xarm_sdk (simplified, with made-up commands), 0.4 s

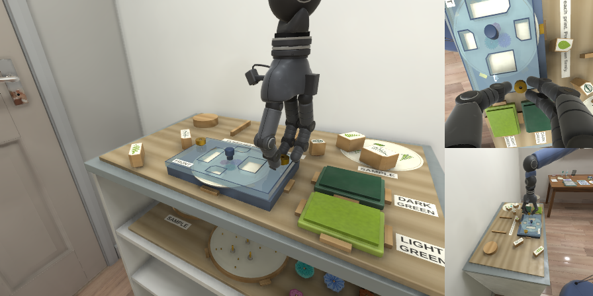R 694 -435 73, 0 0 -100, 99 -16 0, 27, tips 0 -25 176, 15 24 178, -15 24 178. Camera 321 -587 276, 70 57 -43, 61 -79 -5
arm.set_servo_cartesian([694.3, -435.4, 73.1, 179.8, -0.3, 81.0])
arm.set_gripper_position(148)
arm.move_thumb(0.0, -25.1, 176.0)
arm.move_index(15.2, 24.1, 177.6)
arm.move_middle(-15.2, 23.9, 177.7)

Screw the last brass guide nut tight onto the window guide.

arm.set_servo_cartesian([695.3, -437.2, 72.9, 179.8, -0.3, 125.3])
arm.set_gripper_position(175)
arm.move_thumb(0.0, -27.9, 176.9)
arm.move_index(15.2, 26.2, 178.4)
arm.move_middle(-15.2, 26.5, 178.5)
